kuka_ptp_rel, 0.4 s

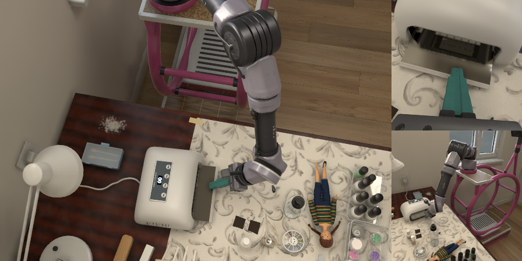R joints -44 74 -11 78 162 -61 158, 777 143 773, 17 -63 -75, -97 -26 0, 0. Camera 1077 250 2098, -33 -14 -93, -22 97 -7

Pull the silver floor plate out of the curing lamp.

PTP_REL {A1 0.08, A2 1.07, A3 3.11, A4 -3.95, A5 0.28, A6 -4.94, A7 2.58}
GRIP(0.1)
